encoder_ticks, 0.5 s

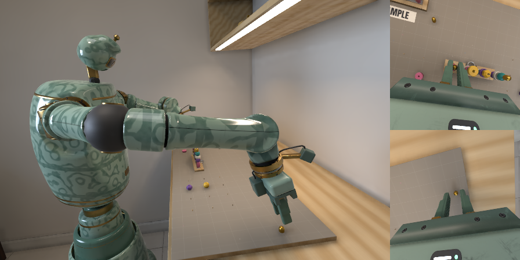R joints 105 51 -108 65 -105 74 -10, 644 -433 63, 28 1 -96, 5 -100 0, 25. L joints 76 27 -71 127 99 -140 -39, 464 86 94, 50 2 -87, 5 -100 0, 12. Torso joints 273. Base. Camera 443 -843 391, 3 97 -25, 100 -5 -8
3248,2629,823,2783,855,2892,1929,25,2915,2355,1236,3495,3177,450,1605,12,273,0,0,2048

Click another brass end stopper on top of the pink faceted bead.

3248,2628,823,2782,856,2892,1928,25,2882,2353,1229,3488,3131,462,1584,0,273,0,0,2048
